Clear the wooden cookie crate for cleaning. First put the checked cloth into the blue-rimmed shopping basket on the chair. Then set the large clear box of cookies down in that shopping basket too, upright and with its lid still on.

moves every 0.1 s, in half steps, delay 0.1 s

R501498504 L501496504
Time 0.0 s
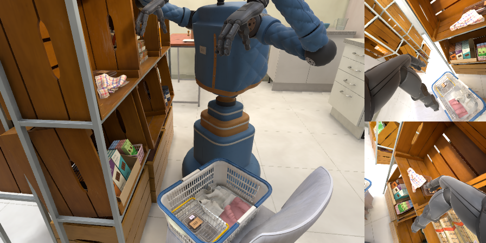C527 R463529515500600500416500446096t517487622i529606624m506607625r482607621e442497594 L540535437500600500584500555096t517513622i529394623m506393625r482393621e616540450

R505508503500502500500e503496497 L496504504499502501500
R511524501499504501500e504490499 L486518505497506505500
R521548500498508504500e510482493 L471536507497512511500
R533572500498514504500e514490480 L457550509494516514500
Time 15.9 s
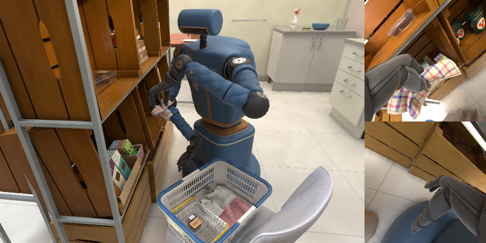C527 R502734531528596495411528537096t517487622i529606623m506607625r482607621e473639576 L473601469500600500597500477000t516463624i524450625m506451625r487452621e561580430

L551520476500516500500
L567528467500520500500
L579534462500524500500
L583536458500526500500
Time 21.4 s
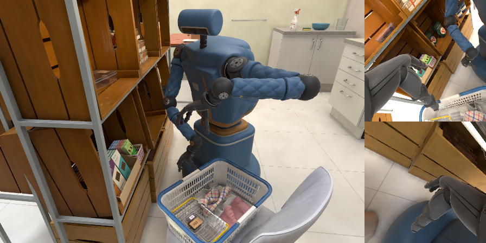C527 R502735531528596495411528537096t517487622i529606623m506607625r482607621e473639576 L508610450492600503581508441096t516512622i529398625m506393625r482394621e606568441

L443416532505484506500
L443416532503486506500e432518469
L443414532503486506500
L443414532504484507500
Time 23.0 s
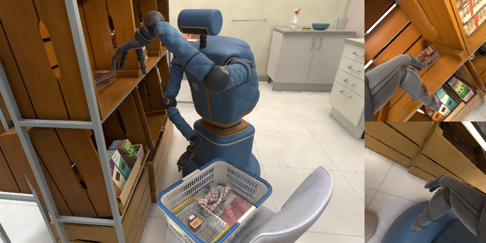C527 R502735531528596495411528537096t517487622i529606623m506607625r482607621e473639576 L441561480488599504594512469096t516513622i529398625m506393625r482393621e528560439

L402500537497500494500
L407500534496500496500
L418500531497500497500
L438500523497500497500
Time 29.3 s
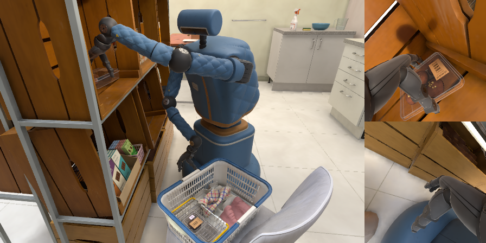C527 R502735531528596495411528537096t517487622i529606623m506607625r482607621e473639575 L405570490503600499595497469096t517518619i530383616m506386621r481384616e495551472

L528478489
L516486497
hold
hold
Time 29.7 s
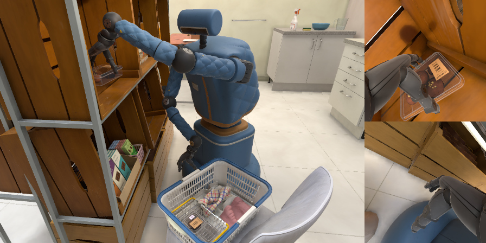C527 R502734531528596495411528537096t517487622i529606623m506607625r482607621e473639576 L410566488503600499595497469096t517518619i530383616m506386621r481384616e499550467

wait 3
L501496501
hold
hold
L519496497
L539494489
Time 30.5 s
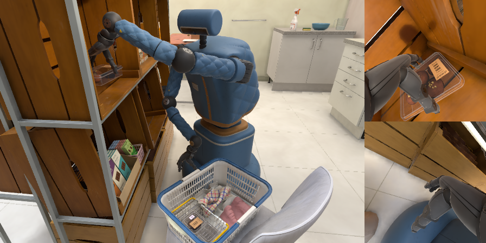C527 R502735531528596495411528537096t517487622i529606623m506607625r482607621e473639576 L410566488503600499595497469096t517518619i530383616m506386621r481384616e499550467

L562494477
L582494469
L594494464501500501500e568518426
L600492465e579514429
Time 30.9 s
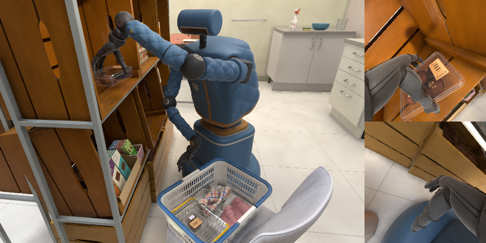C527 R502735531528596495411528537096t517487622i529606623m506607625r482607621e473639576 L425566482502600499595497470096t517518619i530383616m506386621r481384616e508553455

L603492465500500500500i501505502m500507502r499502501
L601492463i501505502r499502501
L600492462500500500500i501505502r499502501
L601492463i501505502r499502501
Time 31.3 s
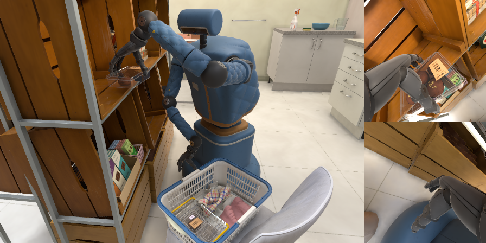C527 R502735531528596495411528537096t517487622i529606623m506607625r482607621e473639576 L447565474501600499595499470096t517518619i530383616m506386621r481384616e526556440

L601494463i501505502r499502501
L601494463i501504502r499502501
L600502462501502501500i501504502r499503501e596516476
L598512463501504501500i501505502r499503501
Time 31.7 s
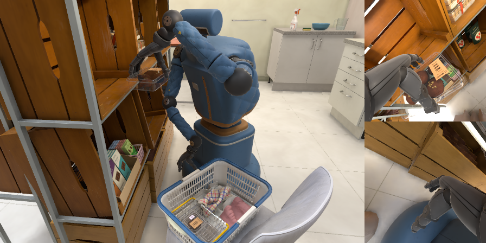C527 R502735531528596495411528537096t517487622i529606623m506607625r482607621e473639576 L469564465500600499595499470096t517517619i530383616m506386621r481384616e545560432

L596522463501508499500t499488503i501505502r499503501
L590532463501510499500i501505502r499502501
L586544461500512500500i501505502r499502501
L581552462500512500500i501504502r499502501
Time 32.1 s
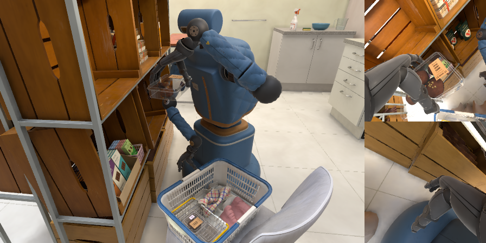C527 R502735531528596495411528537096t517487622i529606623m506607625r482607621e473639576 L489571456499600500593501464096t517517619i530384616m506387621r481385616e568566430

L576560465499514499500i501504502r499502501
L570566467499516499500i501504502r499502501
L569568466500516500500t500488504i501505502r499503501
L569568466501516499500i501505502r499503501
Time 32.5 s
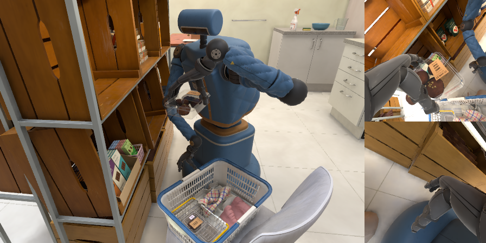C527 R502735531528596495411528537096t517487622i529606623m506607625r482607621e473639576 L506586448499600500589500454096t517517618i530383616m506387621r481385616e592570434

L568570468499516499500i501504502r499502501
L567570467499516499500t500487504i501504502r499502501
L569570466500516500500i501504502r499502501
L566570465500516500500i501505502r499502501e538494528
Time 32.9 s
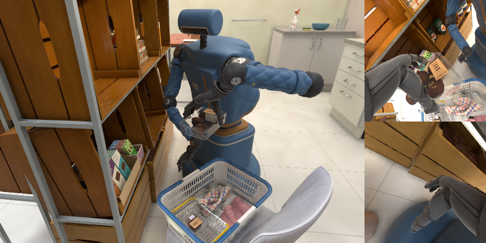C527 R502734531528596495411528537096t517487622i529606623m506607625r482607621e473639576 L521602440500600500582500443096t517518619i530383616m506387621r481385617e610567444

L566574468499516499500t501487504i501505502r499502501
L560578471497516500500i501504502r499503501
L554582473500514500500i501504502r499503501
L550584474500512500500t500487504i501504502r499502501
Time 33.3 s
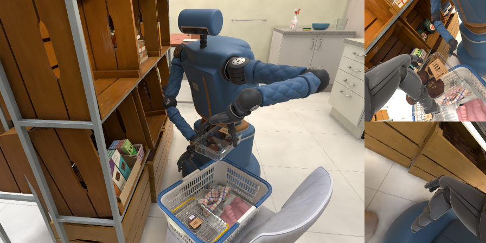C527 R502735531528596495411528537096t517487622i529606623m506607625r482607621e473639576 L535620433500600500575500434096t518518619i530383616m506387621r481385617e617565450

L542590478497510500500i501505502r499502501
L535594485497508500500i502505502r499502501
L528596489499506499500i502505502r499503501
L522598491499506499500t499487504i502504502r499502501
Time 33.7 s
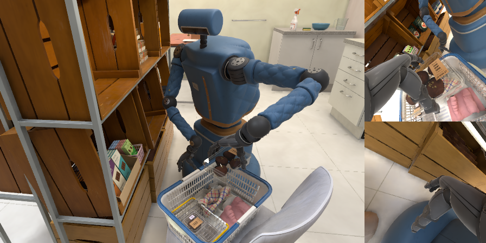C527 R502734531528596495411528537096t517487622i529606623m506607625r482607621e473639576 L543642428500600500571500429096t518518619i530384616m506387621r481385617e616565449

L513600494i502504502r499502501
L506600497i502505502r499502501
L503600500i502505502r499503501
L501598501i502505502r499503501
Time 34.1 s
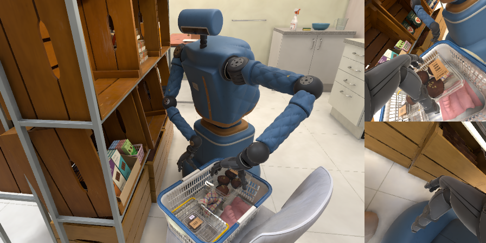C527 R502735531528596495411528537096t517487622i529606623m506607625r482607621e473639576 L546665427500600500569500428096t517518619i530384616m506387621r481385617e610571444

L500594503i502504502r499503501
L500586503i502504502r498502501
L501566501i502504502r498502501
L501546501i502505502r498502501
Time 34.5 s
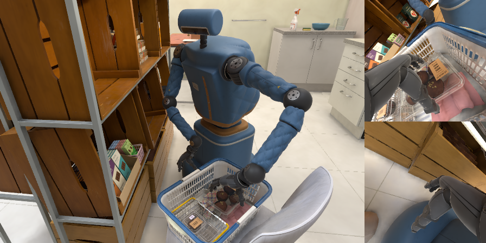C527 R502735531528596495411528537096t517487622i529606623m506607625r482607621e473639576 L546686427500600500569500428096t517518619i530383616m506387621r481385617e600580438

L500534500i502505502r498503501
L499530501i502505502r498503501
L500526503i502504502r498502501
L500522503i502504502r498502501e478518493
